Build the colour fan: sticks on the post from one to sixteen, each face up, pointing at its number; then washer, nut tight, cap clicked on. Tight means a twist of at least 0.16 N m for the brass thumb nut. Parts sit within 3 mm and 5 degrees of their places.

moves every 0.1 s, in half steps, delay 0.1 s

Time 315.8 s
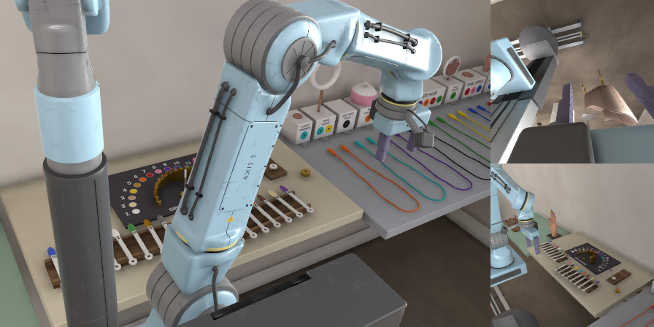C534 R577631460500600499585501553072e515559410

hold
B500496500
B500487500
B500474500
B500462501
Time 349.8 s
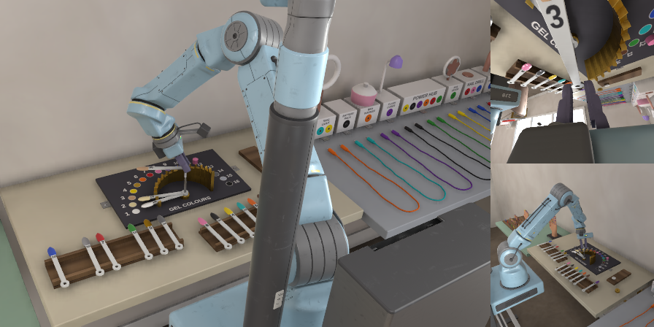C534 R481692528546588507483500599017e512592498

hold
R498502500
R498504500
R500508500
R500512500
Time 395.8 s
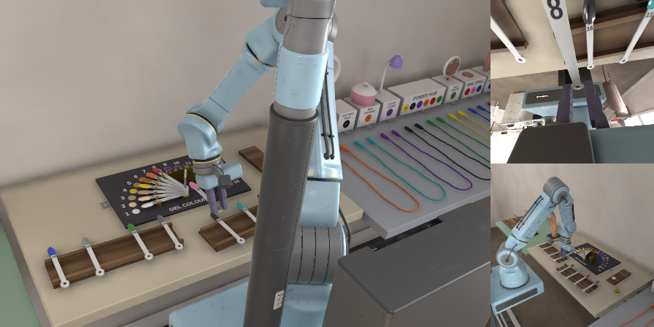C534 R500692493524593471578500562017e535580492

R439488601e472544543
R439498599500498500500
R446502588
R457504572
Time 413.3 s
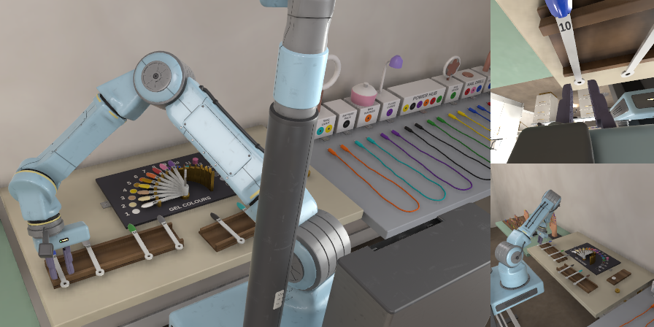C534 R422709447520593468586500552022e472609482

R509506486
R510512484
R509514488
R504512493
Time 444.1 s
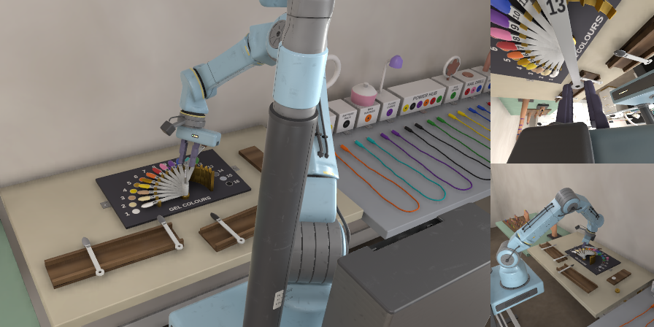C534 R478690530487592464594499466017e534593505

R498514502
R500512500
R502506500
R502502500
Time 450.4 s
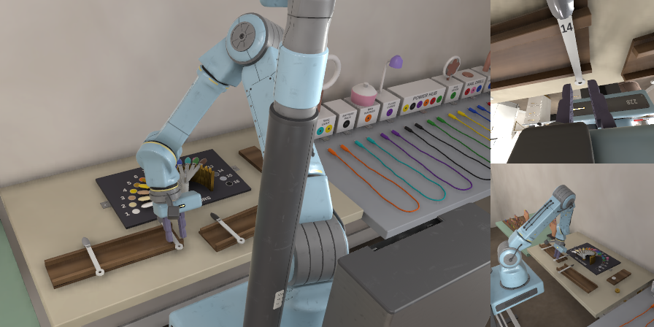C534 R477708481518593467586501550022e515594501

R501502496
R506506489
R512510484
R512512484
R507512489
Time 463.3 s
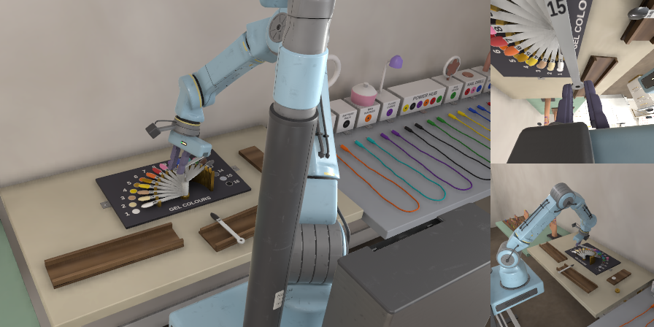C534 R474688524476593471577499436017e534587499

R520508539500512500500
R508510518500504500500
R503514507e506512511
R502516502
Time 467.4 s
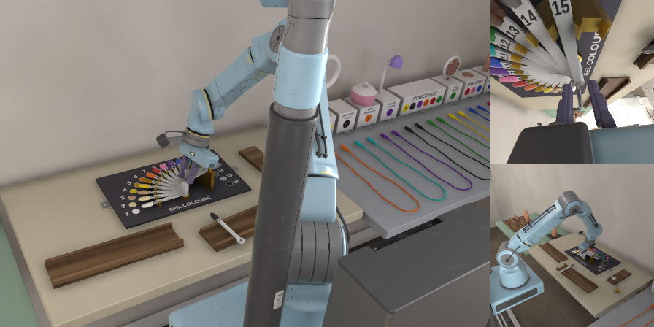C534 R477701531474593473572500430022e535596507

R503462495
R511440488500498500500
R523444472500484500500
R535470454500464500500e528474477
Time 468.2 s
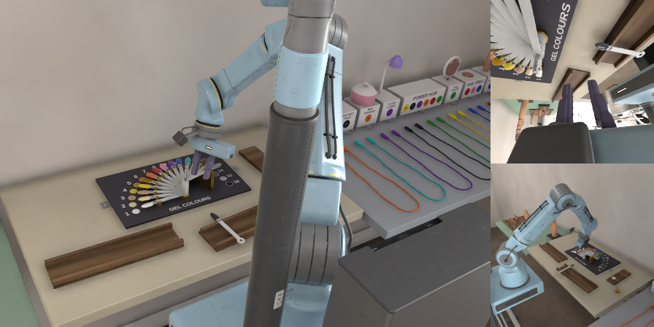C534 R488690518486593465593500462022e542586499

R542518450500448498500e507496495
R542520450500446498500
R539524451500448500500
R539526451500448500500
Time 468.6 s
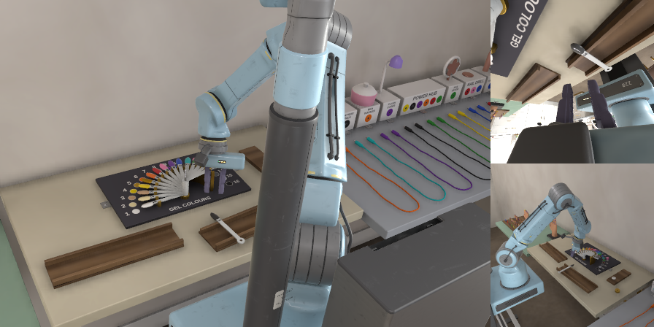C534 R497694506501593463600500502022e544585498

R539528453500448498500
R539528455500448498500
R536526459500450500500
R533526464500456500500e490504506
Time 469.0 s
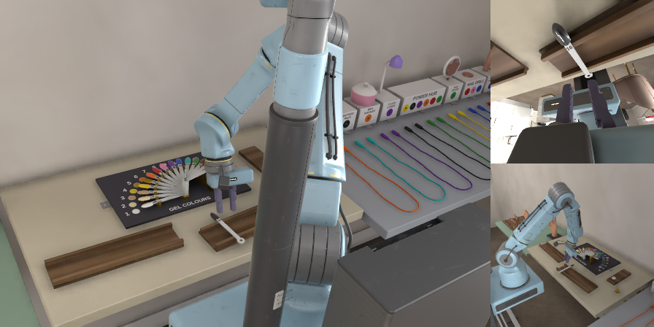C534 R505700496515593466591500541022e542585497

R528526467500466498500e490508508
R523530470500474500500e486510509
R517528477500484500500
R513520487
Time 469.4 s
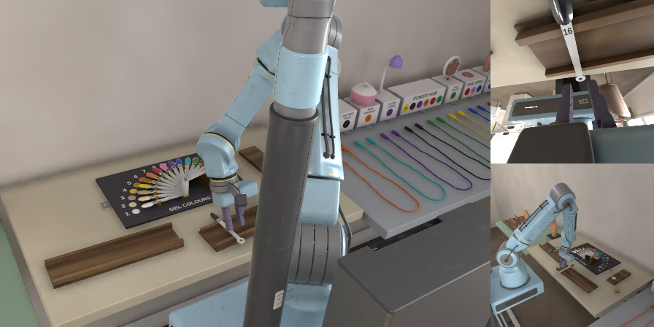C534 R511706489523593470579501561022e540586499

R506512493
R502506498
hold
hold
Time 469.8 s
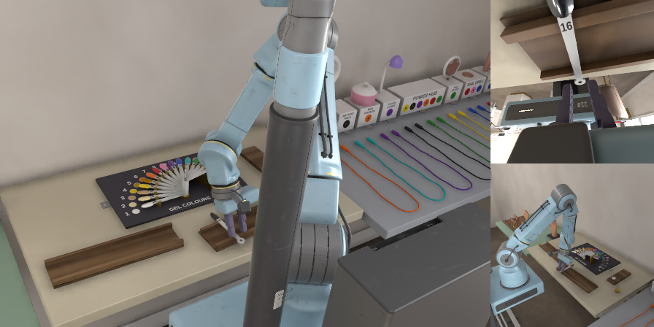C534 R512708488523593471578500562022e538588500

hold
R506502493
R511506486
R511512486
R511514488
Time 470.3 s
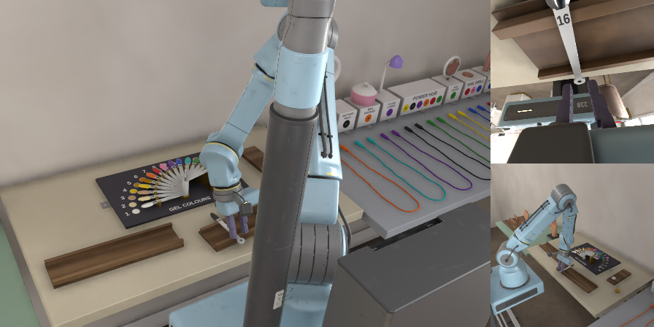C534 R514709487523593471578500562022e538588500

R508514493
R503510497
R500506500
hold
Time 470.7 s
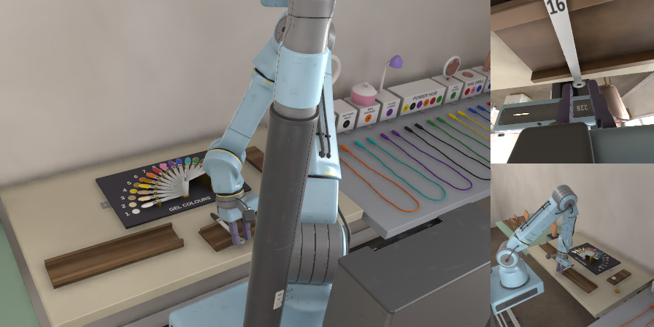C534 R515712485523593471578500562022e537589502

hold
R500500500500498500478
hold
hold
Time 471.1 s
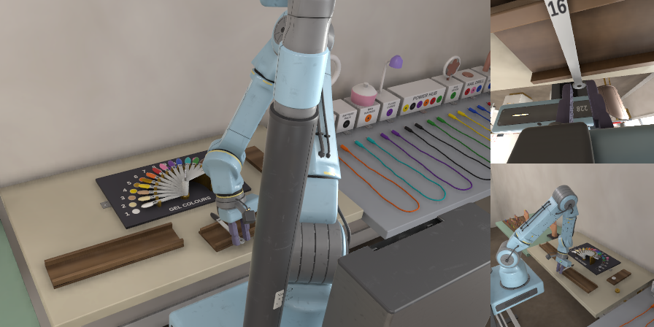C534 R515712485523593471578500563017e536589502

hold
hold
hold
R500488500
R498474502500502500500
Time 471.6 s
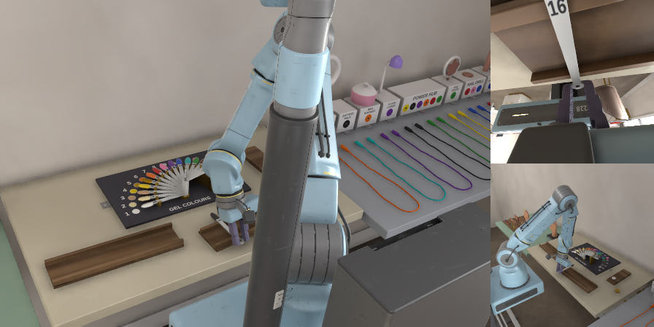C534 R515712485523593471578500563017e536589502

R492460508500512500500
R484450519500522500500
R476448527498536500500
R470452532498548500500e534486483
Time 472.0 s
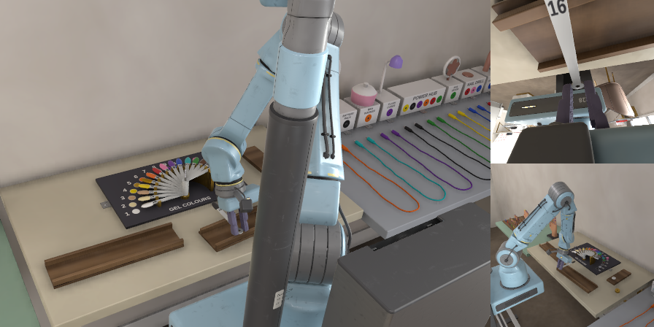C534 R513704487521593469583500556017e541584496

R467454540500554500500e530488486
R466458542500554500500
R461464545500554502500
R459470548500554502500
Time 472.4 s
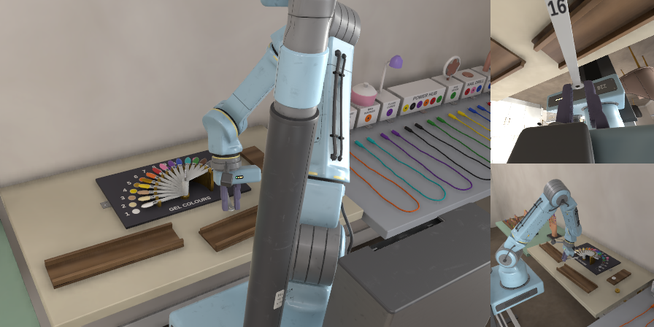C534 R506693495508593463598499521017e546580493

R458478552500554500500
R455486556500556500500
R455494556500556500500
R455498556500554500500e494516517
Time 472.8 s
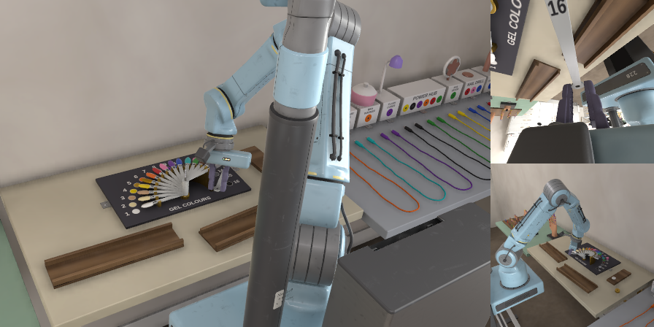C534 R497688507493593463598499479017e546581493

R453500557502556502500
R454500558502554502500
R459500554500552500500
R460500553500548500500
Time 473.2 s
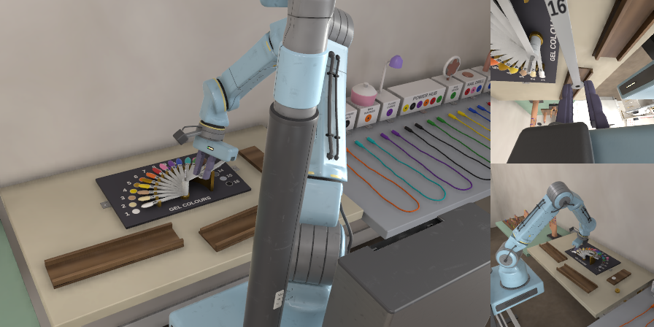C534 R487688519478593469581500441017e543584496

R465500546502540500500
R471502539502532500500
R479508528500518500500
R488512518500508500500
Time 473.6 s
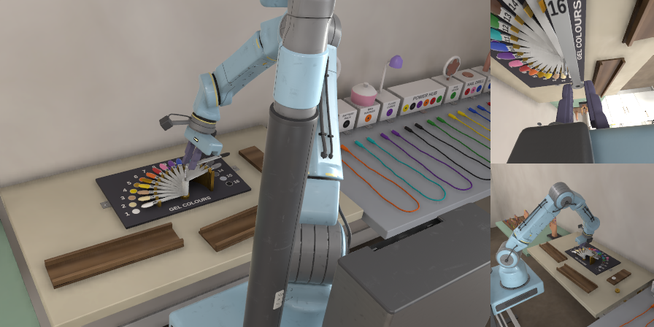C534 R479688529470593478559500419017e538586498

R494514507
R500514502
R500512500
R500506500
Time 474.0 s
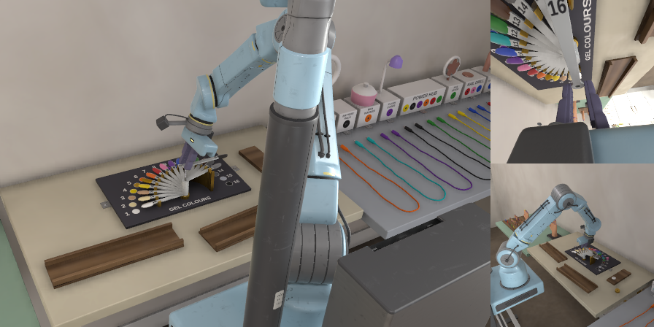C534 R478691532469593479556500417017e537588500

hold
hold
R500504500
R500508500
R500510500
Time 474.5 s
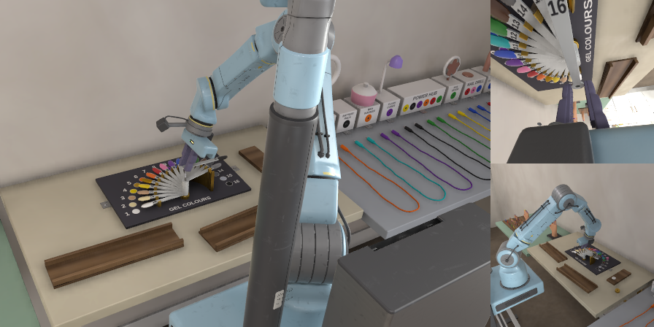C534 R478692532469593479556500417017e536589501

R500512500
R500516500
R500520500
R500520500
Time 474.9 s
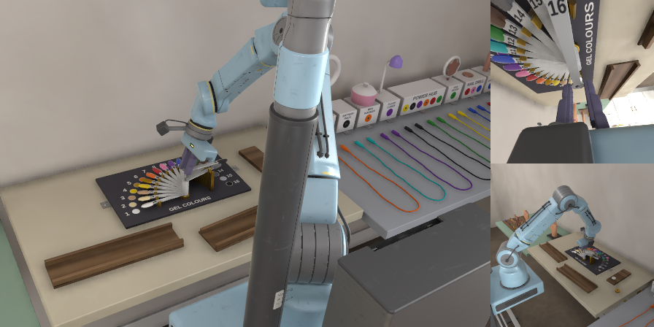C534 R478695532469593479556500417017e536590502

R500518500
R500514500
R500510500
hold
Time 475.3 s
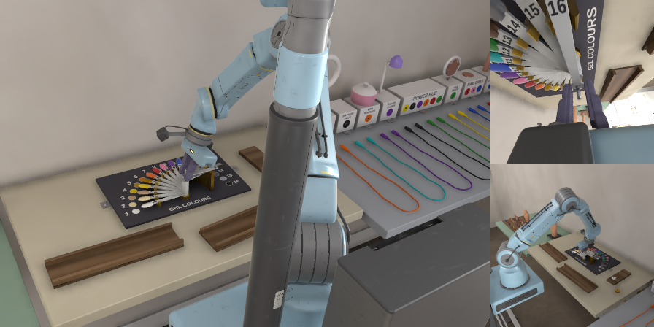C534 R478699532469593479556500417017e535592504

hold
R498502498
hold
hold
hold
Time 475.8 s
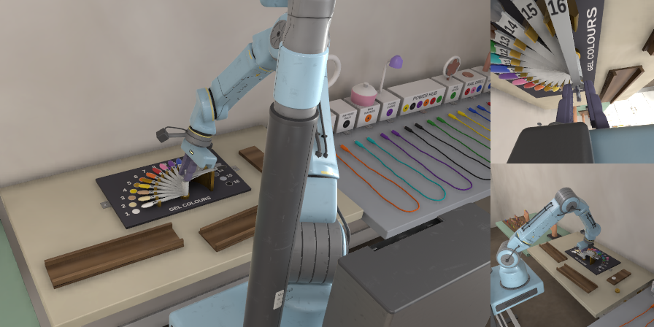C534 R478699531469593479556500417017e535593504

R498500500
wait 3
R500504500
R500508500
R500508500e508508508
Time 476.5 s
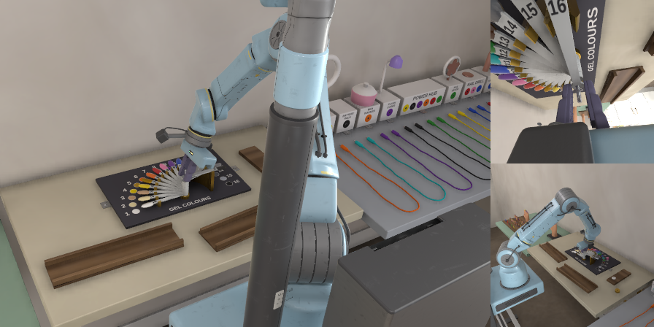C534 R477700531469593479556500417017e535593504

R500506500e509508506
Re503504503
hold
hold
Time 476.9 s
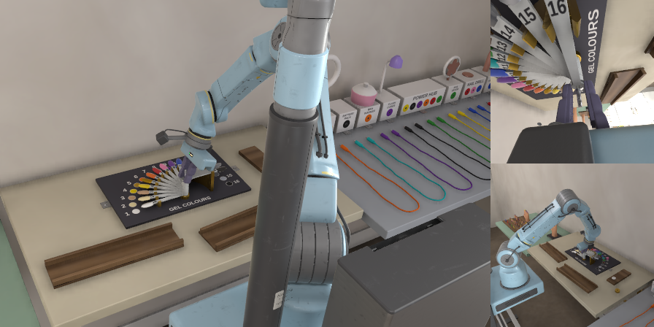C534 R477701531469593479556499417017e536594505

hold
hold
R500500500500500500510
R500500500500500500505
hold
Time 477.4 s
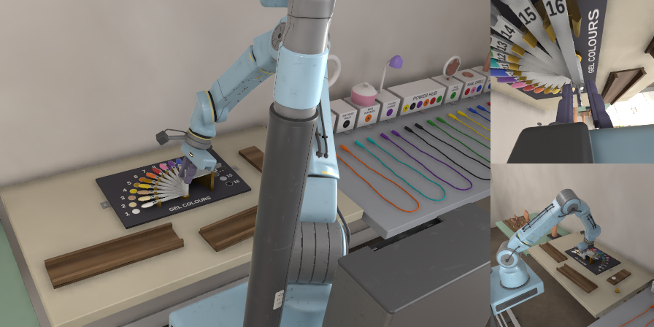C534 R477701531469593479556500417024e536594505

hold
R500498500
R498496500
R498488502
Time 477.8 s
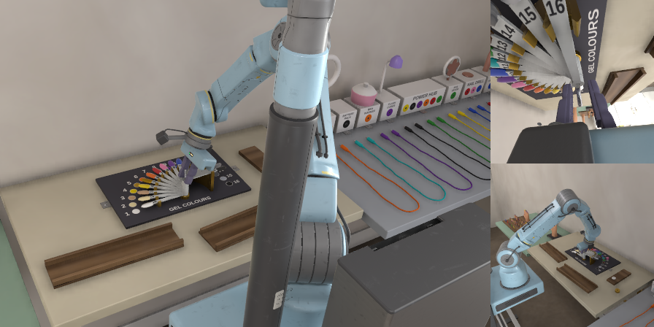C534 R477701531469593479556499417022e536594505

R500480502
R505464503500500500507
R515446507
R541448526505492497500
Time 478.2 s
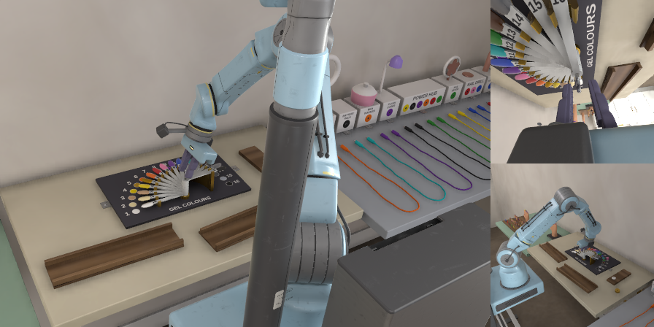C534 R478695532469593479556499417026e537591503

R577472548510480492500
R601494563513472488500
R608502569515468487500
R606506568517466487500e539512511
